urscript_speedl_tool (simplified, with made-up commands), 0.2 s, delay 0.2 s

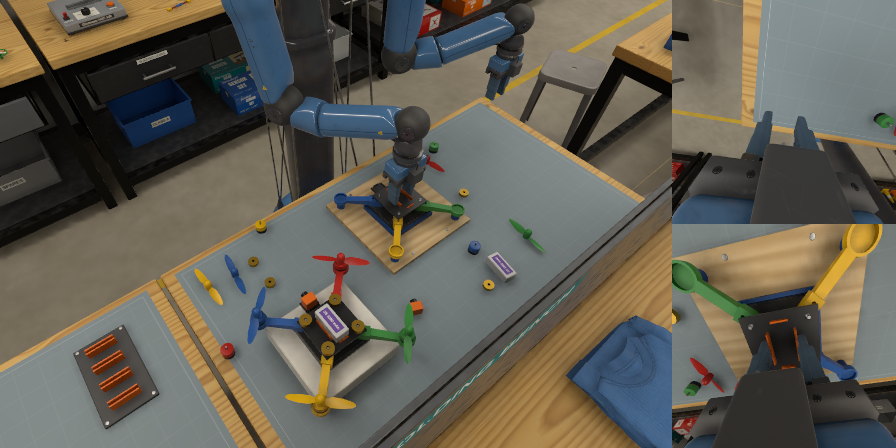R 162 840 762, 0 100 0, -79 0 -61, 38. L 478 810 1148, 0 100 0, -79 0 -62, 33. Base. Camera 1720, 0 78 62, 100 0 0

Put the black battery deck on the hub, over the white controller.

right: speedl(in_tool([0.001, 0.000, 0.015, 0.00, 0.00, 0.00]), a=5)
right: rq_move(255)
left: speedl(in_tool([0.000, 0.000, 0.000, 0.00, 0.00, 0.00]), a=5)
left: rq_move(165)
set_base([0.000, 0.000, 0.00])
